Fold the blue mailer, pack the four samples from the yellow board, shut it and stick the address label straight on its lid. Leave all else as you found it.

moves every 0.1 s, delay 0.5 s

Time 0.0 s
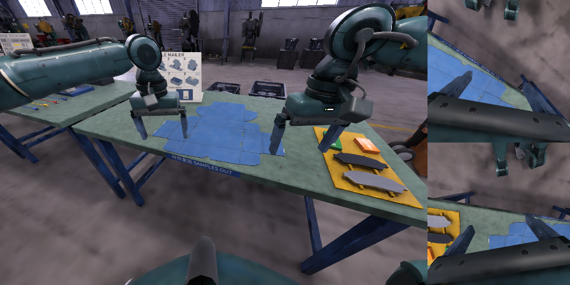C538 R549554315500600500400500494110e616511282 L463562339500600499400500494110e403517296 E497538

hold
R500499500 L500498500
R500495500e500495500 L500495500e500495500
R500489500e500489500 L500489500e500489500
R500484500e500483500 L500484500e500484500
R500480500e500480500 L500480500e500480500
R500476500e500478500 L500476500e501477500
R500473500e499477500 L500473500e501476500
R500475500e499477500 L500475500e501478500
R500478500e500479500 L500479500e500479500
R500480500e500480500 L500480500e500479500
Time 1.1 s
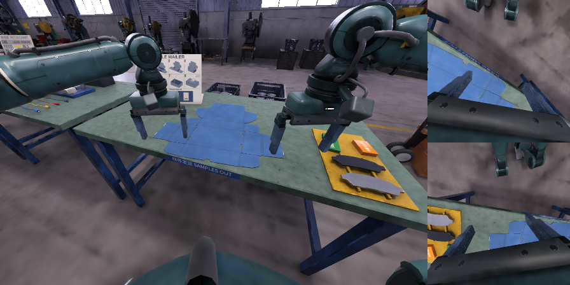C538 R549554315500600500400500494110e616511282 L463562339500600499400500494110e403517296 E497538

R500481500e500480500 L500480500e500480500
R500481500e500480500 L500481500e500481500
R500481500e500481500 L500482500e500481500
R500481500e500481500 L500481500e500481500
R500481500e500481500 L500481500e500481500
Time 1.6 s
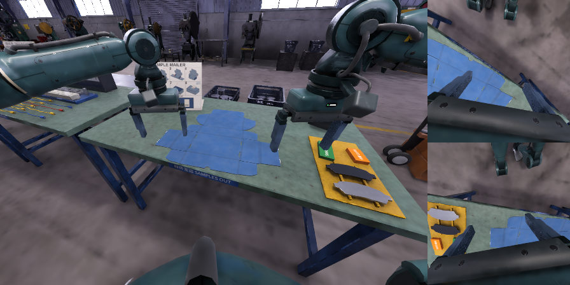C538 R549552315500600500400500494110e616511282 L463560339500600499400500494110e404517296 E497538

R500481500e500481500 L500481500e500481500
R500481500e500481500 L500481500e500481500
R500481500e500481500 L500481500e500481500
R500480500e500481500 L500480500e500481500
R500481500e500481500 L500481500e500481500
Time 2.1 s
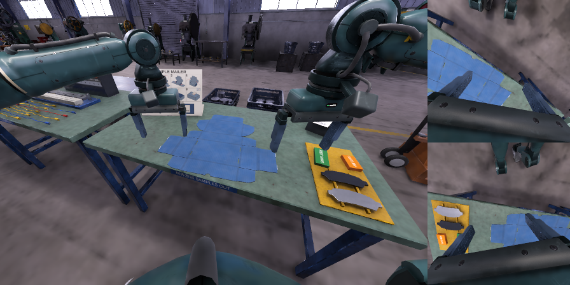C538 R549552315500600500400500494110e616511282 L463560339500600499400500494110e404517296 E497538

R500482500e500481500 L500482500e500481500
R500482500e500481500 L500483500e500481500
R500482500e500481500 L500482500e500481500
R500481500e500481500 L500481500e500481500
R500480500e500481500 L500480500e500481500
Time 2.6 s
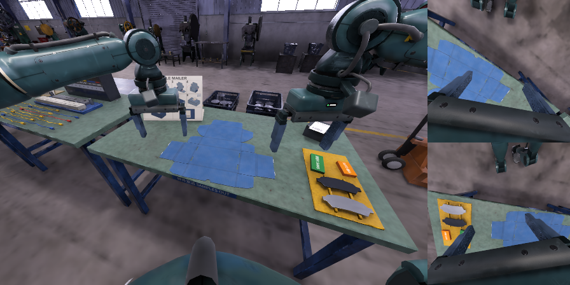C538 R549552315500600500400500494110e616510282 L463560339500600499400500494110e404517296 E497538

R500481500e500481500 L500481500e500481500
R500483500e500482500 L500482500e500482500
R500485500e501483500 L500485500e499483500
R500489500e501485500 L500490500e499486501
L500495500
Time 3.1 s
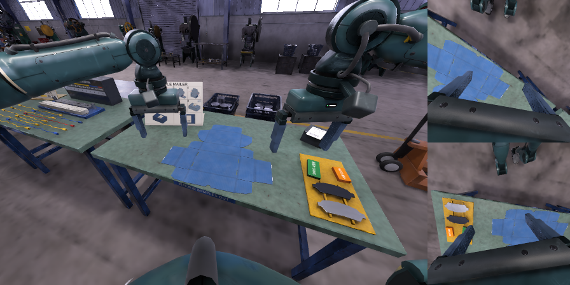C538 R549552315500600500400500494110e616510282 L463561339500600499400500494110e404517296 E497538

hold
hold
L500499500
hold
hold
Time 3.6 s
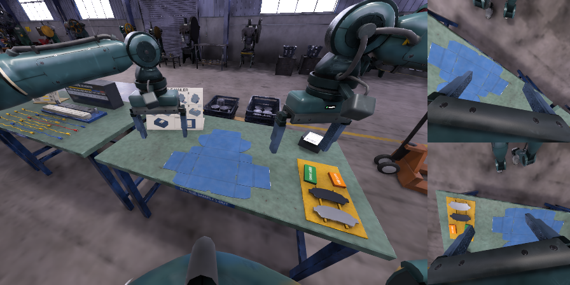C538 R549554315500600500400500494110e616511282 L463562339500600499400500494110e403517296 E497538

B502502497
B506507491
B511513483
B516519476
B521524470
B525529464
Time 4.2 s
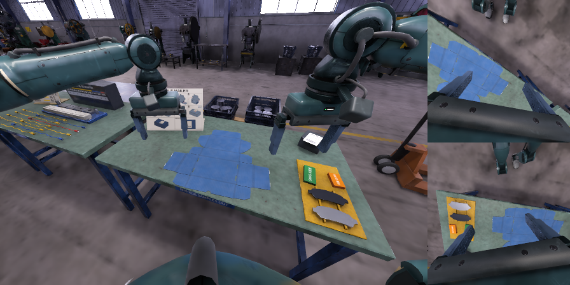C538 R549554315500600500400500494110e616511282 L463562339500600499400500494110e403517296 E497538

B528532459
B530534456
B532535454
B532536454
B531535454
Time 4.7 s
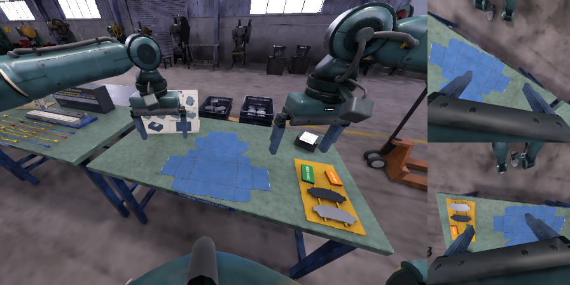C538 R549554315500600500400500494110e616511282 L463562339500600499400500494110e403517296 E497538

B530533457
B527530461
B524527465
B519523471
B515518477
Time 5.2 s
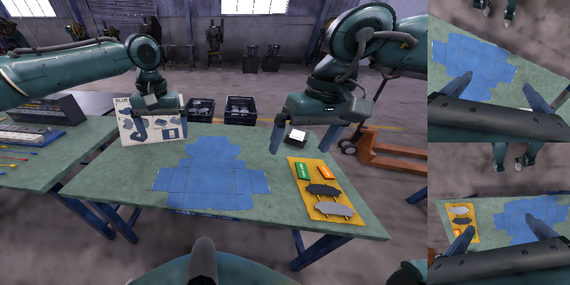C538 R549554315500600500400500494110e616511282 L463562339500600499400500494110e403517296 E497538

B510512485
B505506492
hold
hold
hold
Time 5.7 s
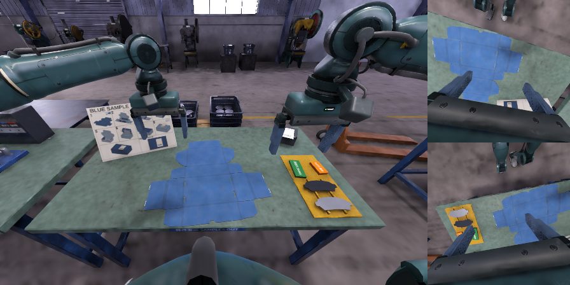C538 R549554315500600500400500494110e616511281 L463562339500600499400500494110e404517295 E497538

hold
hold
E504508
E510523
E514534
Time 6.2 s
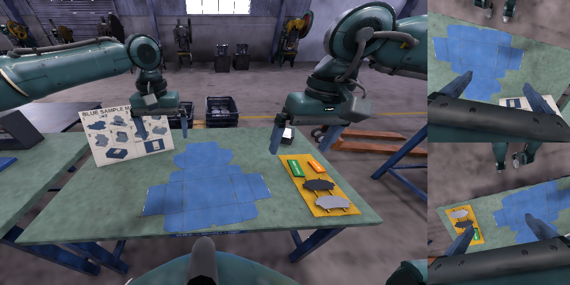C538 R549554315500600500400500494110e616511282 L463562339500600499400500494110e403517296 E497538

E513530
hold
hold
hold
hold
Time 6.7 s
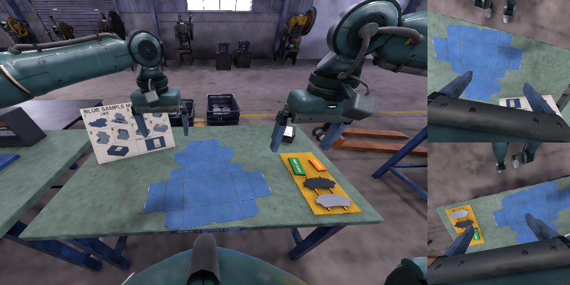C540 R550553315500600500400500496110e616511281 L465562340500600499400500496110e404517297 E497540

hold
hold
hold
L500501501
L501503502501502500500
L501507505503504500500
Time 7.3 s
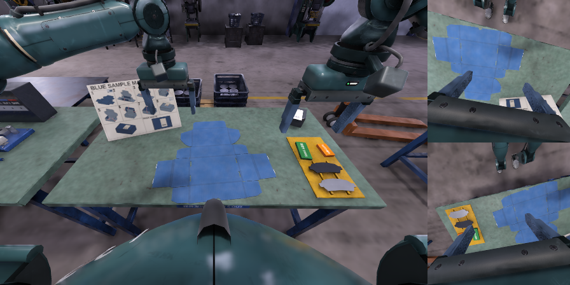C546 R554551314500600500400500500110e619509277 L470560343500600499400500500110e407515303 E500546

L502510508505506500500
L503514511507509500500
L504518514509512499500
L504521517510515500500
L506523519512518500500e498508501
L508525519514522501500e498509501
L510526519516525502500e495513500
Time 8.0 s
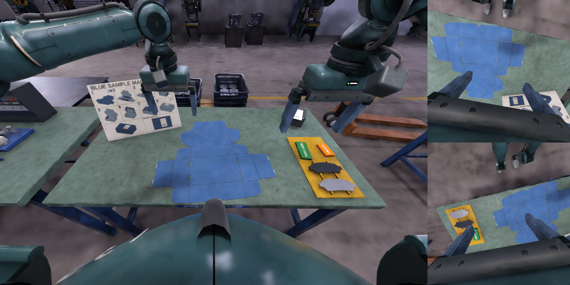C546 R554551314500600500400500500110e619509277 L470563345500600504400500507110e407516303 E500546

L513527518517529502500e497514501
L517526517519532503500
L521526513521536504500
L526523508522539505500
L531517505525542505500
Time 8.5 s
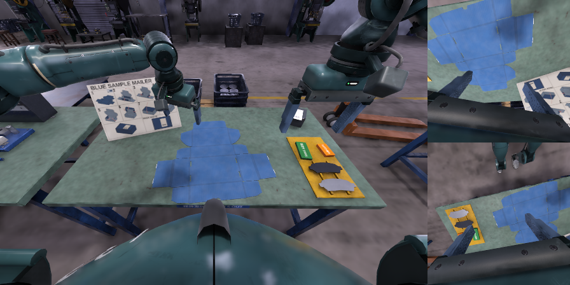C546 R554551314500600500400500500110e619509277 L473575354504597524408494538110e406521304 E500546

L536509503528543505500
L539499502531543505500
L542485503534541504500
Re500500500 L543470505539539503500e500512500
Re500500500 L542460503542537503500e501512500
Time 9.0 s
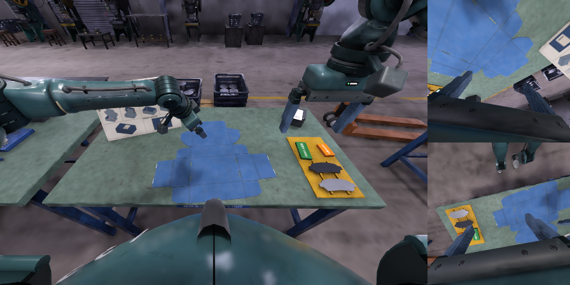C546 R554551314500600500400500500110e619509277 L484588361523584549449467579110e404529304 E500546

Re500500500 L540457496544536505500e501510501
L538460487546536507500
L535467477547536508500
L530475469548536510500
L525485462549536511500
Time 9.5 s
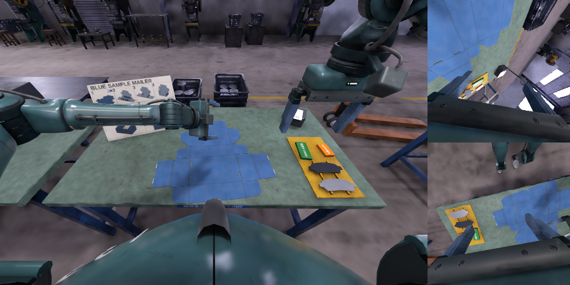C546 R554551314500600500400500500110e619509277 L505582363560551561510419558110e404536304 E500546

L519496458549535512500
L513507457548534513500
L506517459548534514500e503507501
L499527462546533515500e504509501
L492535467544533516500e502509500
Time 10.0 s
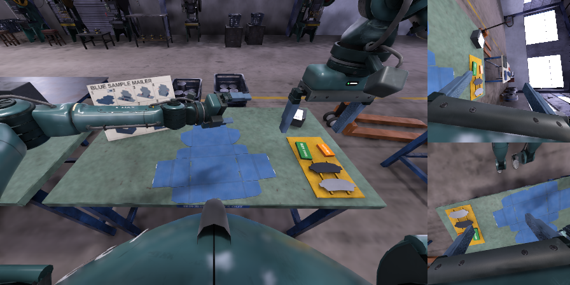C546 R554551314500600500400500500110e619509277 L524564352591518538533413464110e405540305 E500546

L486540474542532517500e502508500
L480544481539531518500e504507501
L475544489536531519500e504507501
L470544496534530520500e504506501
L466542503531528520500e502506500
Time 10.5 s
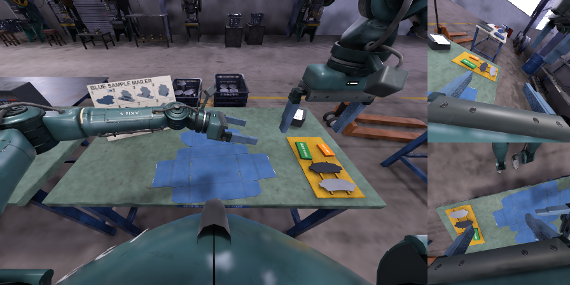C546 R554551314500600500400500500110e619509277 L527572331596528496501481402110e406544305 E500546

L464539507527526520500e501503500
L463535512524524520500e504505501
L463529516521522520500e504505501
L463524517519520519500e502504500
L464519518516518519500e501502500
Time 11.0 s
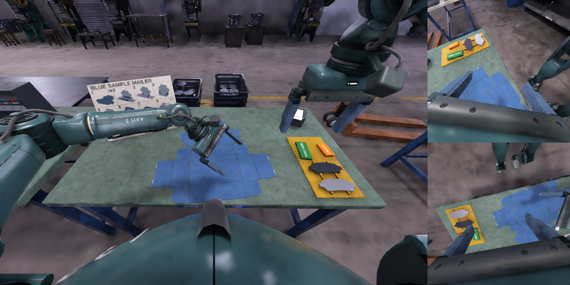C546 R554551314500600500400500500110e619509277 L515594324571567479444535425110e408548305 E500546

L466515518514515518500e502504500
L469511517512513517500e502504500
L473508515510511515500e501503500
L477505513508509513500e501502500
L480503511506507511500e501502500
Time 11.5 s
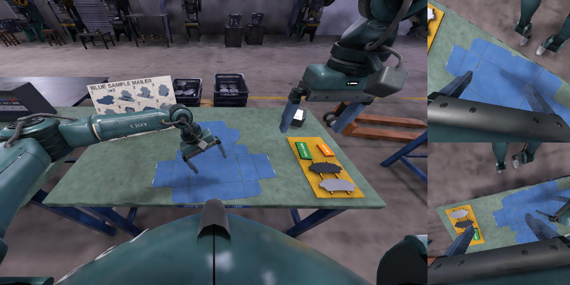C546 R554551314500600500400500500110e619509277 L495611331536593488410531470110e409551305 E500546

L485501509504506509500e501501500
L489501506503504506500e501502500
L493501504502502504500
hold
hold
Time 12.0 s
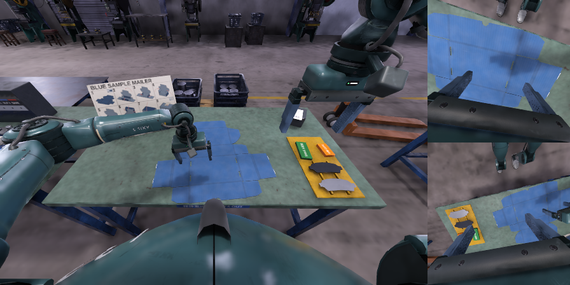C546 R554551314500600500400500500110e619509277 L481615339508600502400508495110e409553305 E500546

hold
hold
R493518510501500500460 L500511509500500500460
R486536521501500500460 L500521519500500500460
R483546527501500500460 L500528525500500500460
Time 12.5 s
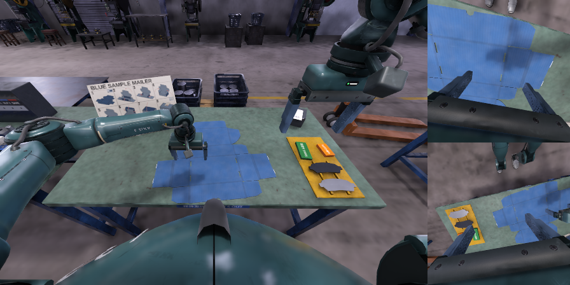C546 R554552314500600500400500500110e619509277 L476616342500600505400500500110e410553305 E500546

R482545527502500500460 L500525523500500500460
R482545526502500500460e483510524 L500516514500500500460
R482544526502500500460 L500505505501500500460
R482544527502500500460 L500500500501500500460
R483544526502500500460 L500500499500500500460
R483545526502500500460 L500500500500500500460
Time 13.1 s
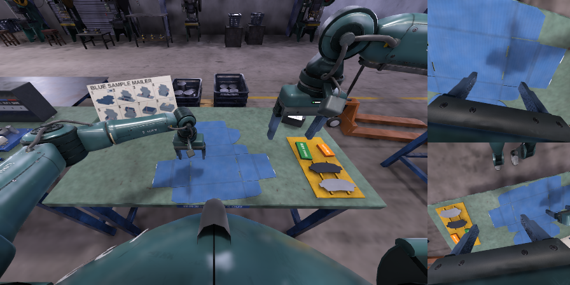C546 R548566322500600501400500500086e615512283 L476624349500600505400500500086e414556306 E500546

R483545526503500500460 L500500500500500500460
R482545527503500500463e475519520 L500500500500500500463
R482545527e473520519
R483545527502500500500
R483544526
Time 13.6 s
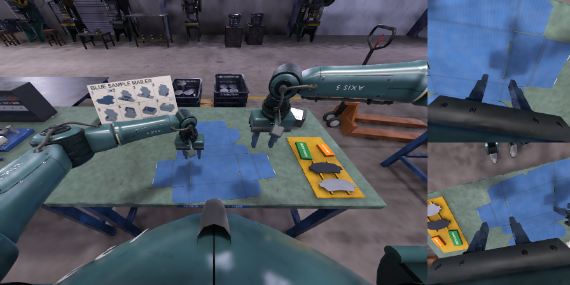C546 R539589335500600503400500500041e605519296 L476627352500600505400500500041e416558307 E500546

R483545526502500500500
R483542525503500501500
R489527517
hold
hold
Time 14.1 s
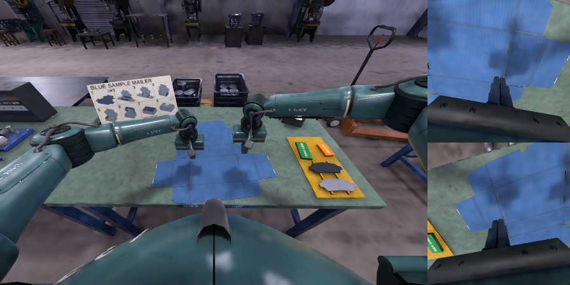C546 R530613348501600506400501500000e591530307 L476627352500600505400500500000e416557307 E500546

hold
hold
hold
R500513500 L499513499
R500527500 L498526498
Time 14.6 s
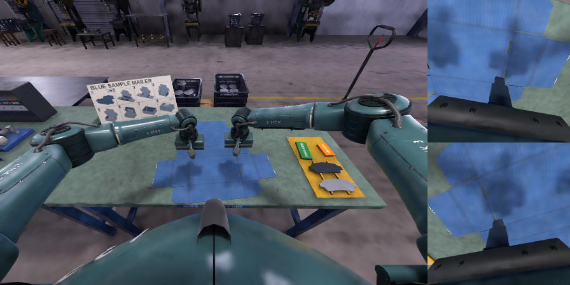C546 R524627356500600508400500500000e580541311 L476627352500600505400500500000e416558307 E500546

R499535500 L498533497
R499532500 L498531498
R500524500 L499523498
R500516500 L499516499
R500510500 L500510501
R500507500 L500507500
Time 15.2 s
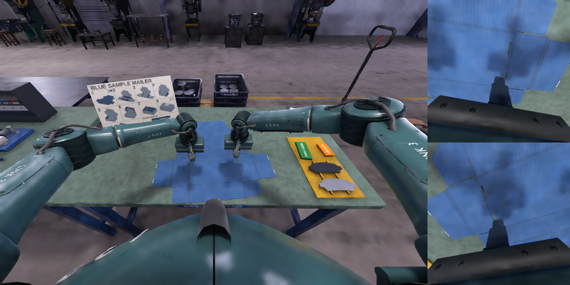C546 R524632356500600509400500500000e579544311 L476632351500600505400500500000e417560306 E500546

R500504500 L500505500
R500505500 L500504500
R500506500
hold
hold
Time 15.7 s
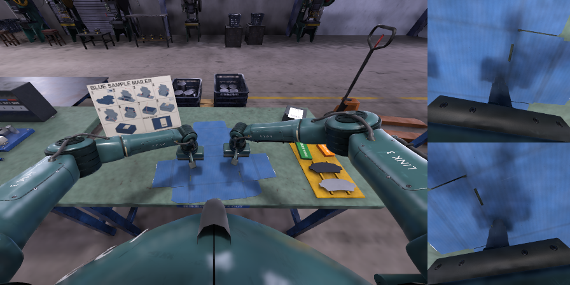C546 R524643356500600509400500500000e576551311 L475643350500600505400500500000e418565305 E500546

R501505488498500500500 L501504493
R503505474496500500500 L503504485
R506505456 L505504473
R507505447e523492494 L506504465
R506505451e518493495 L506504467
R505505462 L504504477
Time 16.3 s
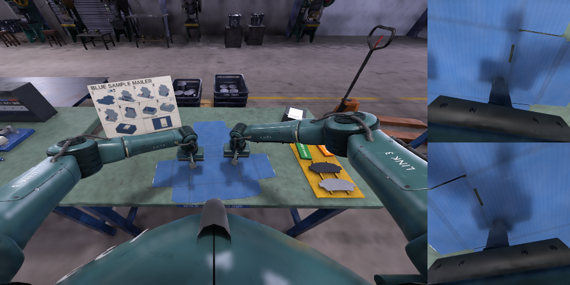C546 R524643357500600509400500500000e576551311 L475644351500600505400500500000e419565305 E500546

R503505478498501499500 L503504485
hold
hold
hold
R500505489 L499504495
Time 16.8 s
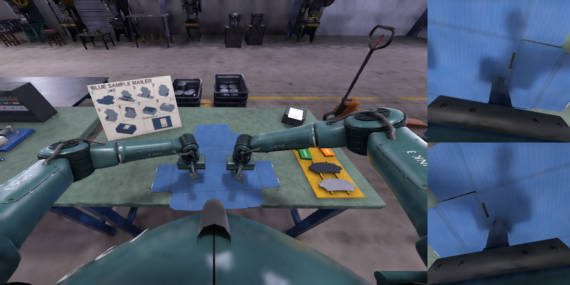C546 R526643338499600507400499500000e585547309 L478643339500600506400500500000e414566303 E500546

R499504481 L499504491
R498504477 L499504489
R498505479 L499504489
R499504486 L499504493
hold
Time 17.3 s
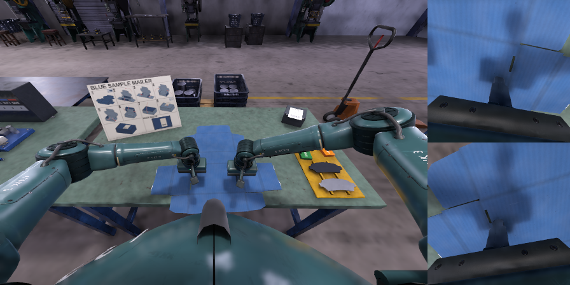C546 R527643333500600506400500501000e587547308 L479643336500600506400500500000e414566302 E500546

hold
L499504498
R500502497 L499502498
R500492497 L499492498
R502480500500501500540 L500481500
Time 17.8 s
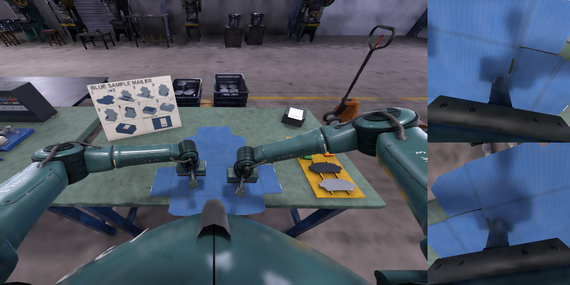C546 R526643325500600506400500500000e588547308 L478643332500600506400500500000e412567302 E500546

R510467510501507501540 L500474509
R520465517502514503540 L500477517501500500500
R525471522503524505540 L500483524504500500500
R526481523504533507540 L501489526507500500500
R524486524505537507540e523494485 L500494526509500500500
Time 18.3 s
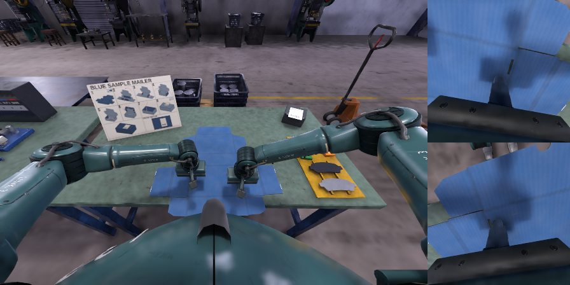C546 R526641323500600505400500501000e588546307 L478641331500600505400500500000e411566301 E500546

R524488524506537507540 L500496525510500500500
R524488524506537507540 L500497525510499500500
R524489523505537507540 L501498524510499500500
R523489523505537507540 L501498523510500500500
R521490523505537508538 L500499523510500500500
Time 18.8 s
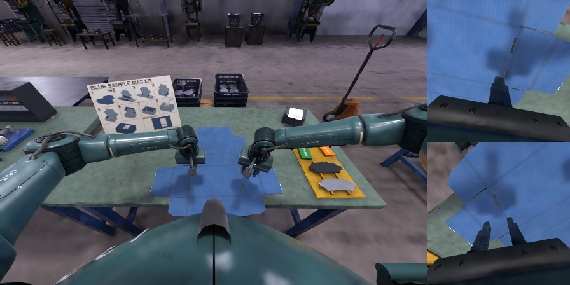C546 R537627333495599511408491539041e601539302 L478632341500599512400500500000e412561304 E500546

R517492524505536509500 L500498522510500500500
R513494525505536511500e504502496 L500498522510499500500
R506496526506536513500e501503499 L500498522510499500500
R501498527506535515500 L501499522510500500500
R494501528506533517500 L500498522511500501500
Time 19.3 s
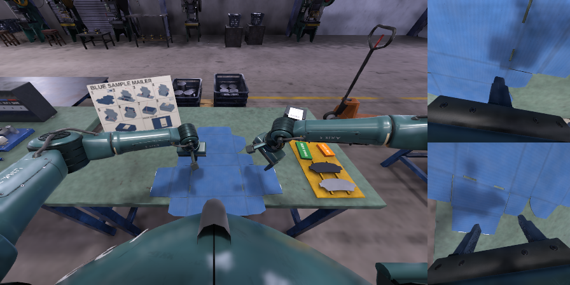C546 R549621345495597524455477586086e610538295 L478631354500596529400500500000e413560305 E500546

R488503530507533518500 L501497523511500500500
R484506530508532519500 L500498523510499500500
R482506531508531520500 L500499523510500500500
R482506531508531520500 L500500524510500500500
R483506531508532520500 L500502525510500500500
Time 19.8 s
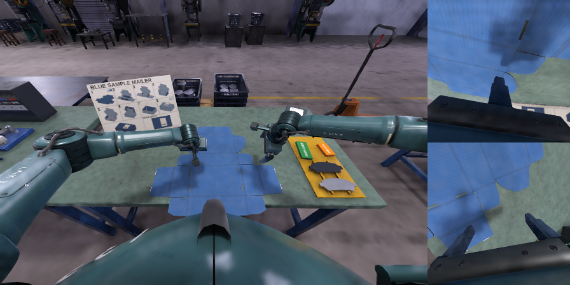C546 R553618359492593536521466592110e611540293 L479629366499589546400500499000e415560306 E500546

R483506530509532520500 L500507526508499500500
R483506530509532521500 L500512525506499500500
R483506530509531521500 L500516523503500500500
R484505528508529519500 L500517520
R490503518505519512500 L500511513
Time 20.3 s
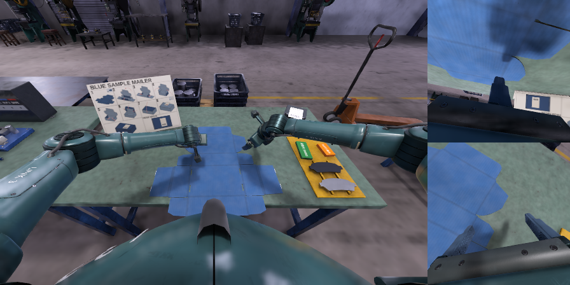C546 R544621375487583554577474558110e605549297 L479629378499579561400500498000e419562306 E500546

hold
hold
hold
R495517505e488504503 L500505500
R491533510 L501510500
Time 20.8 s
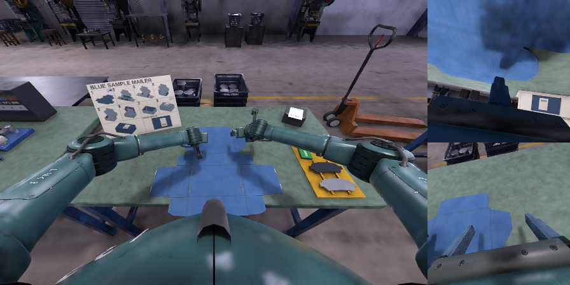C546 R536624390493572570600503507110e593563300 L479636390498574567400500498000e427566307 E500546

R489542509500501500500 L502513500
R491539507 L500513500
R491525504 L500511500
R490509502 L500509499
R489501500 L500508499
